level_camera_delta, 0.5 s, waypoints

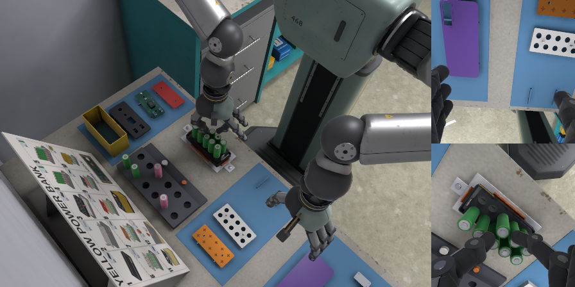R 45 880 579, 1 100 0, 100 -1 -2, 18, tips 0 -18 145, 23 87 141, 0 17 146, -23 86 142. L 221 812 293, 0 100 0, -69 0 72, 123, tips 0 71 145, 23 -69 147, 0 -69 147, -23 -69 147. Base. Camera 968, 5 85 52, 100 -6 0

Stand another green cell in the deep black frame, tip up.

R446483470500500501511t500495500i500514489m500506500r500513490 L500500500500500500499t500500500m500500500
